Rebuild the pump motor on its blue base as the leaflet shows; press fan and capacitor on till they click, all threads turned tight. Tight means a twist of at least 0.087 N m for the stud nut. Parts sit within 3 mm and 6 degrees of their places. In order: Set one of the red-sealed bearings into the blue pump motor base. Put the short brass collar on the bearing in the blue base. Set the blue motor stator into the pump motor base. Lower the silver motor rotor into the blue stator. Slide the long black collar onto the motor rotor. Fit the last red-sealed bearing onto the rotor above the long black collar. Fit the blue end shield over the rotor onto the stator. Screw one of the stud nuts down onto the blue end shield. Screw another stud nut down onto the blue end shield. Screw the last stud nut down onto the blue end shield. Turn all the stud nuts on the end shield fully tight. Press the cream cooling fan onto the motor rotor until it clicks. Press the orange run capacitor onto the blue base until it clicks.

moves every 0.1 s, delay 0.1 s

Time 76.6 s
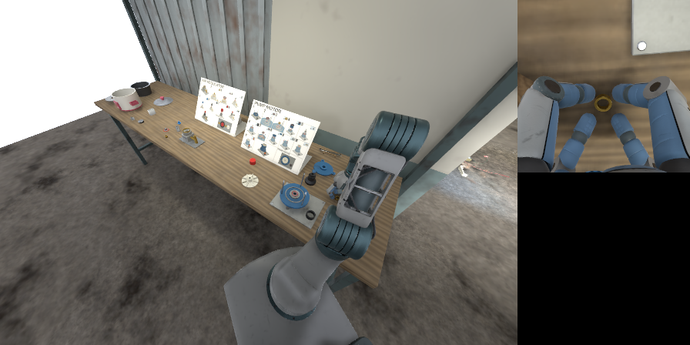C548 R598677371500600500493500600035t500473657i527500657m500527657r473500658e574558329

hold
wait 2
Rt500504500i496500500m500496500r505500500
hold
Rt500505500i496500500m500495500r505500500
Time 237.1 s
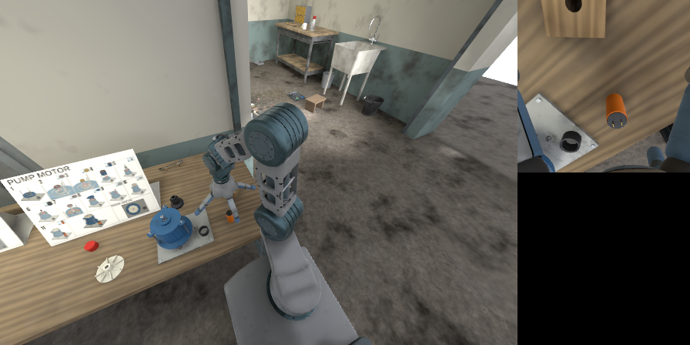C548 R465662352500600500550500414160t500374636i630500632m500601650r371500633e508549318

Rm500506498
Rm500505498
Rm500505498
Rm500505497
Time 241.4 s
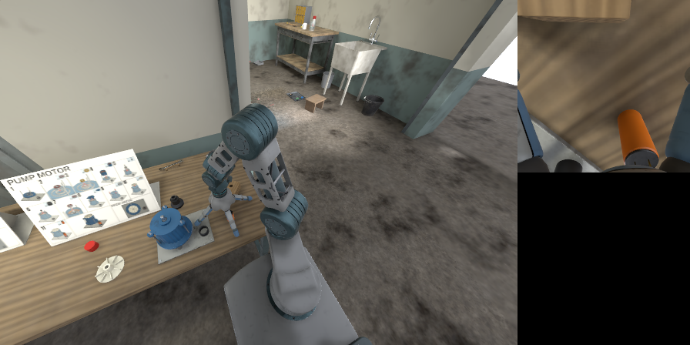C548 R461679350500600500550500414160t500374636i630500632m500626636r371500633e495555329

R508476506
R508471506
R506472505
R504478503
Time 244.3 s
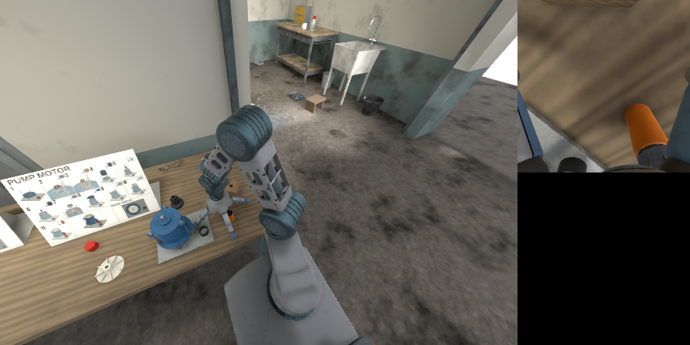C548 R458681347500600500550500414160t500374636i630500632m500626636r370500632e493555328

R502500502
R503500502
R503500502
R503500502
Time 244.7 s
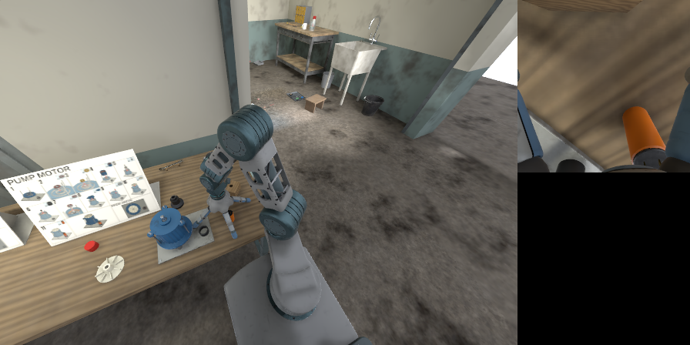C548 R459681348500600500550500414160t500374636i630500632m500626636r370500632e493555329

R503499502
R503498503
R504494503
R504489504
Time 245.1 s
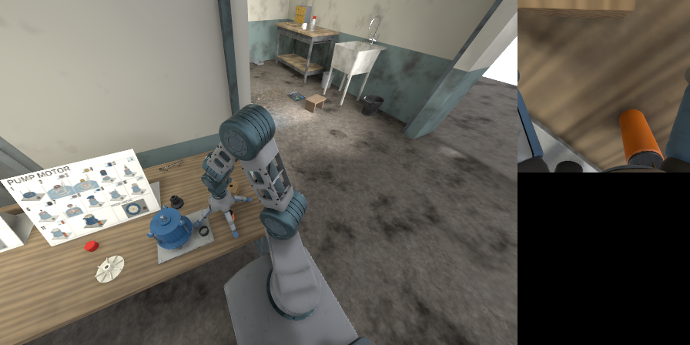C548 R461681349500600500550500414160t500374636i630500632m500626636r370500632e494555329

R506482504
R508476505
R508472506
R507471506
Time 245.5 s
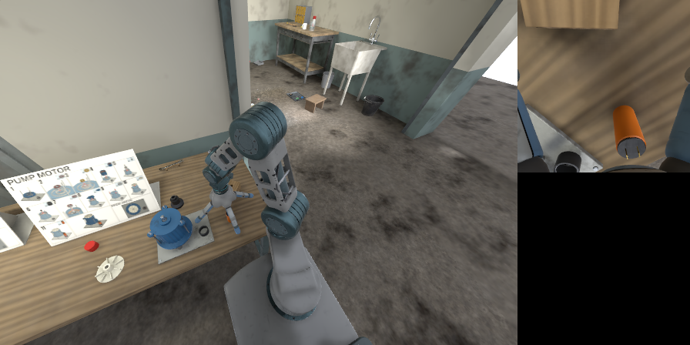C548 R463674351500600500550500414160t500374636i630500632m500626636r370500632e501552326

R504477504
R502485502
R501494501
hold
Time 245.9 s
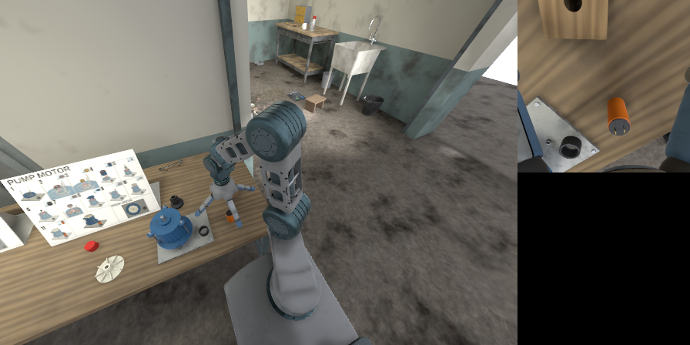C548 R465664353499600500550500414160t500374636i630500632m500626636r370500632e509550323

R500500500
hold
hold
R498506498503500496500
R495511496505500491500
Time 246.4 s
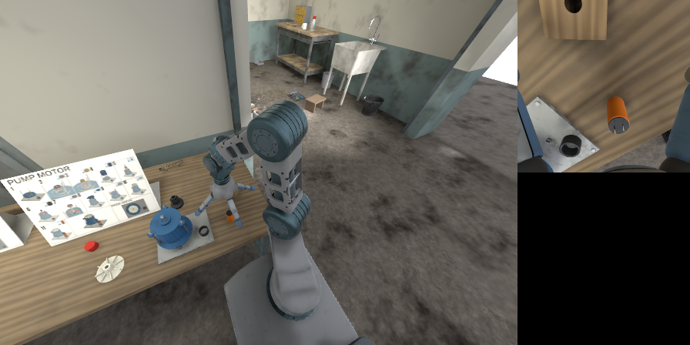C548 R465664353500600500550500413160t500374636i630500632m500626636r370500632e509550323

R491513493506500489500
R491512493506500489500
R492510493506500491500
R492507494505500492500
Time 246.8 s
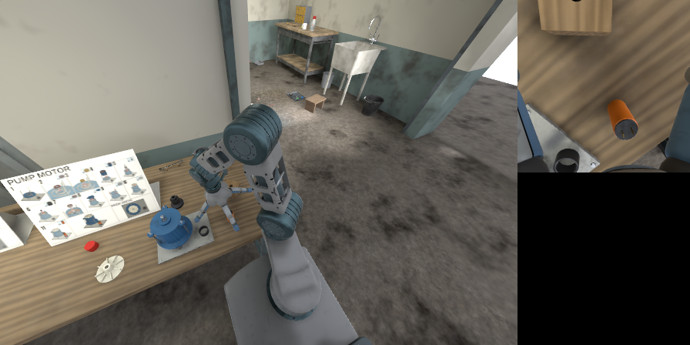C548 R462669350515598509550500413160t500374636i630500632m500626636r370500632e497552322

R493507495503500495500
R495508496
R496508497
R497507497
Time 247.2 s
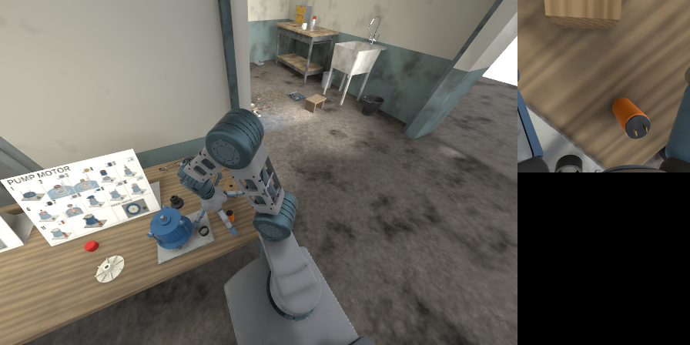C548 R460672349521597512550500413160t500374636i630500632m500626636r370500632e488554321

R497506498
R498505499
R500503499
hold
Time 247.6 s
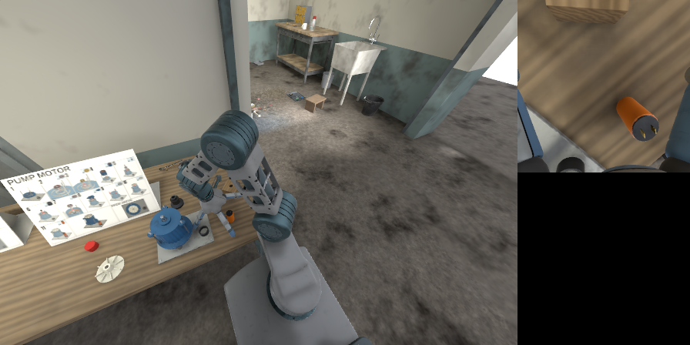C548 R459675348521597512550500413160t500374636i630500632m500626636r370500632e486555321

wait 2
R499501500
hold
R500501501
R501500502501501498500
R501499504
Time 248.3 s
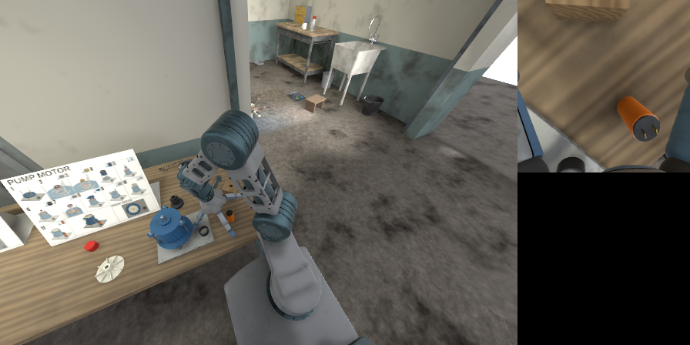C548 R459675348520597512550500413160t500374636i630500632m500626636r370500632e486555322

R500499504501502498500
R501499505501502498500
R501498506502502497500
R501498507502503497500
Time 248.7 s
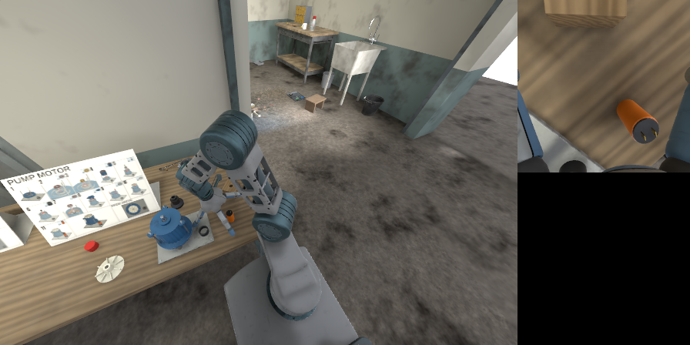C548 R459674349522597512548500412160t500374636i630500632m500626636r370500631e485555322

R502498507501503497500
R502498507501503497500
R501497508502503497500
R501497508502503496500
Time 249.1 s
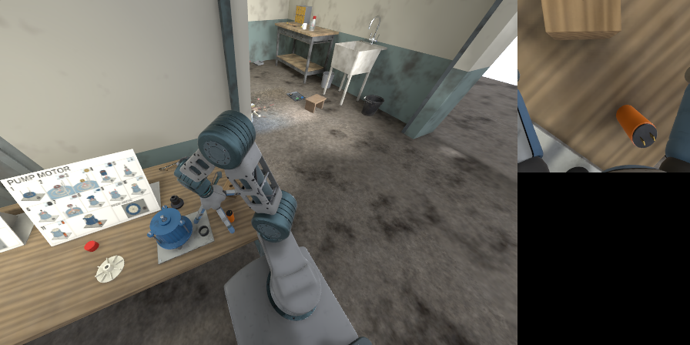C548 R460673352526596512544500410160t500374636i630500632m500626636r370500631e484556323

R501497508502503496500
R501498508502503497500
R501498508502503497500
R501497508501503497500
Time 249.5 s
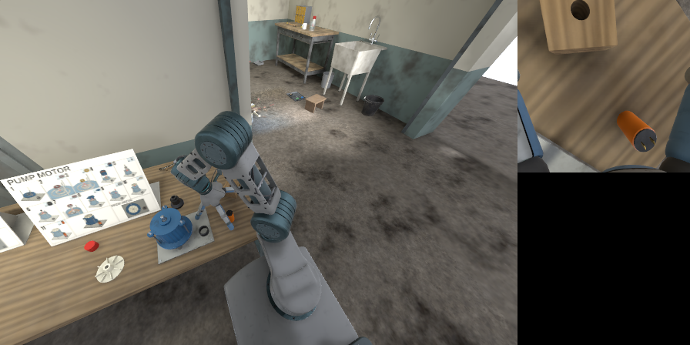C548 R460672356530594513540500409160t500374636i630500632m500626636r369500631e482557324

R501498507501503496500
R501498507501503497500
R501498506501503497500
R501498506502503497500
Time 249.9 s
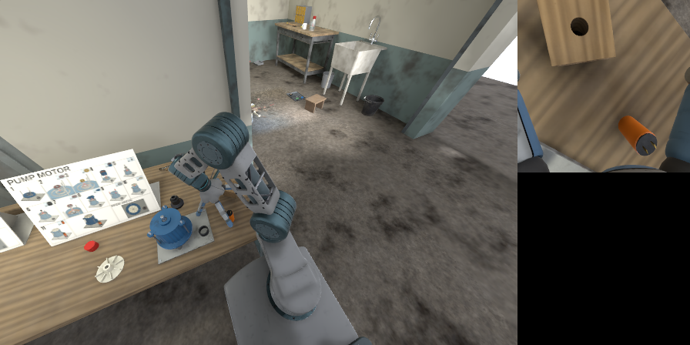C548 R461671359534593513536500407160t500374636i630500632m500626636r369500631e480558325

R500498506502502497500
R500499505
R500500504500501498500
R501500502
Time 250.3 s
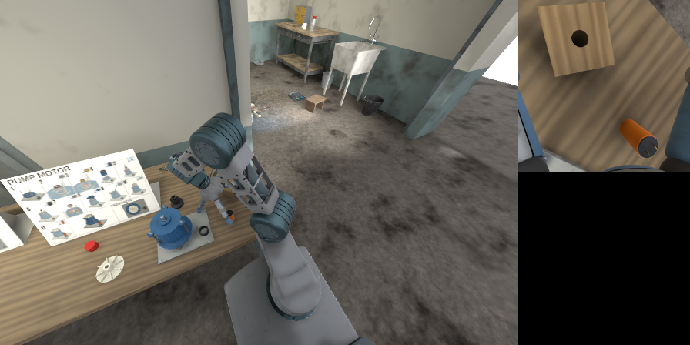C548 R461670361537592513534500406160t500374636i630500632m500626636r370500631e478559326

R500499500
R500496500501500499500
R500492500
R500488500500500501500
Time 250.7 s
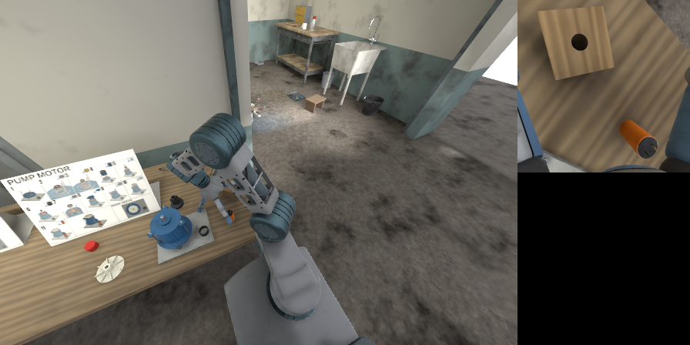C548 R461669362538592513533500406160t500374636i630500632m500626636r370500632e478559326

R502485500499500504500
R504484501496500510500
R505485502494500515500
R505487502494501518500
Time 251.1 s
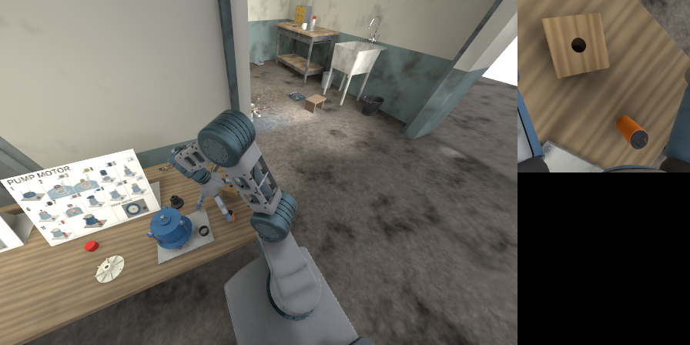C548 R462663362532594511533500406160t500374636i630500632m500626636r370500632e486555325

R504491501494501518500
R502497500494500517500
R501501501495500514500
R500502501497500509500
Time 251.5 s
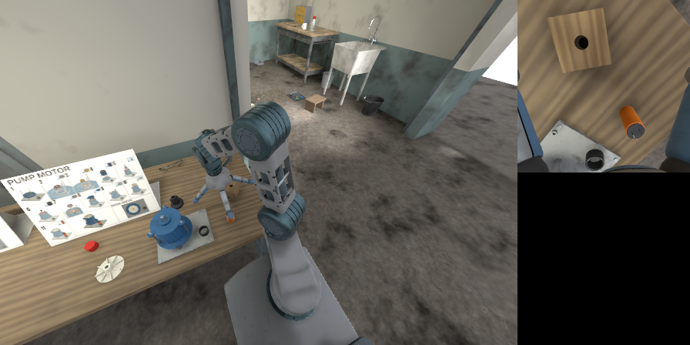C548 R462660362508600503533500406160t500374636i630500632m500626636r370500632e503551325

R500501500
hold
hold
hold
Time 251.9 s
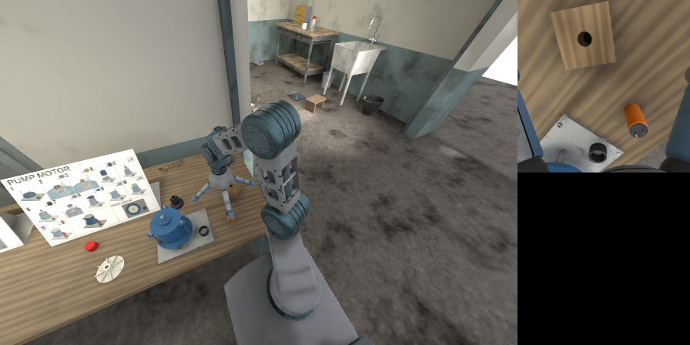C548 R462660362500600501533501406160t500374636i630500632m500626636r370500632e506551325

R491492498t500538521i495500506m500455522r506500506
R481484495500499500500t500545522
R471485491500500500500
R466490489500502500500t500520504m500479504r502500502
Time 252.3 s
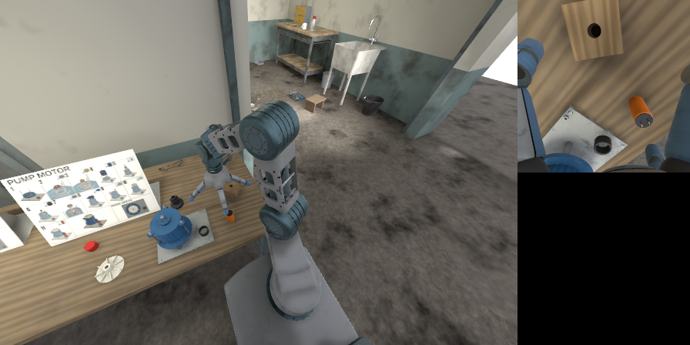C548 R457656361500600501533501406160t500411656i625500637m500591656r375500637e505551324

R463496488499504500500t500514501m500486501
R463499487499505500500t500512500m500487500
R465503488500506500500t500511500m500488500
R470507489500505500500t500511500m500488500
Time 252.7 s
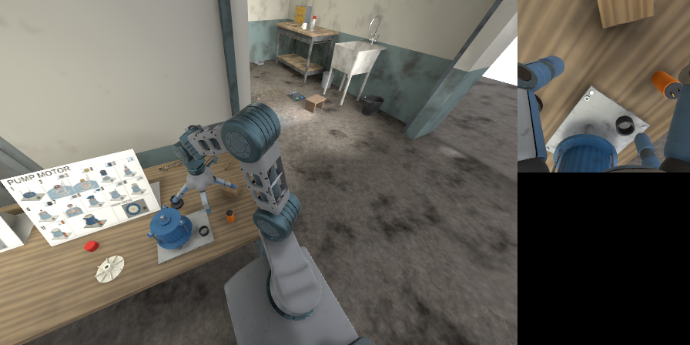C548 R442654355500600500527500404125t500429658i624500638m500573657r376500638e496552324

R478513492500503500500t500511500m500488500
R486518494500502500500t500511500m500488500
R490520496500502501500t500512500m500488500
R492518496500502501500t500512500m500488500
